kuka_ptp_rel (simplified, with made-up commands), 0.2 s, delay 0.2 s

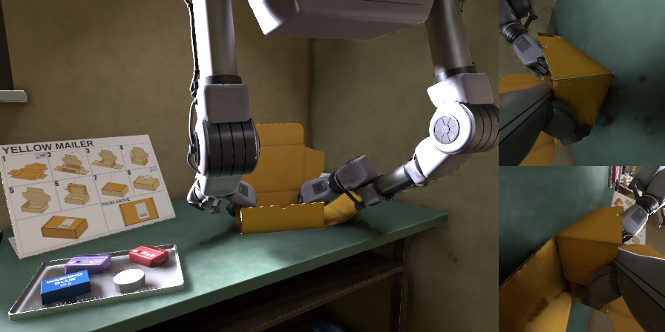R joints -25 0 85 -107 27 20, 361 -138 795, 76 -19 -62, 16 98 -10, 0, tips 16 41 123, 21 53 126, 5 52 124, -11 50 121, -28 48 109. L joints -17 -1 85 -125 41 29, 391 92 799, 76 5 -65, 8 98 18, 9, tips 15 -36 124, 22 -61 126, 5 -60 125, -12 -57 122, -30 -57 109. Torso joints 569. Base. Camera -532 334 1109, 94 -29 -17, -30 -95 -3

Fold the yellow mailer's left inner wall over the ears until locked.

R: PTP_REL {A1 0.04, A2 -0.02, A3 -0.14, A4 0.18, A5 -0.03, A6 -0.22}
L: PTP_REL {A1 0.03, A2 -0.03, A3 -0.15, A4 0.11, A5 -0.05, A6 -0.17}
L: GRIP(5.1)
L: SET_middle({middle_x 0.0, middle_y 1.0, middle_z -0.6})
L: SET_ring({ring_x -0.1, ring_y 1.3, ring_z -0.5})
